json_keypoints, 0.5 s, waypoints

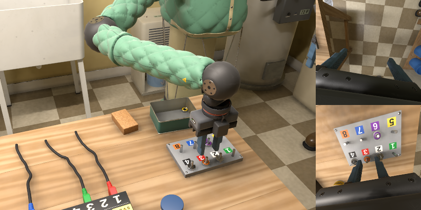R 944 -367 64, -1 1 -100, -14 99 1, 34. L 828 31 220, 0 0 -100, 0 100 0, 110. Camera 1512 -681 655, -77 23 -59, 26 97 4
{"right": {"points": [945.3, -368.1, 184.2, 947.9, -393.9, 64.0, 940.6, -340.7, 64.4]}, "left": {"points": [827.9, 30.4, 339.7, 827.5, 95.7, 219.9, 827.6, -34.3, 219.5]}}

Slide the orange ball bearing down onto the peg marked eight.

{"right": {"points": [953.1, -372.1, 178.2, 956.4, -398.4, 58.1, 949.1, -345.2, 58.3]}, "left": {"points": [826.7, 30.8, 340.6, 826.6, 96.0, 220.7, 826.7, -34.0, 220.6]}}
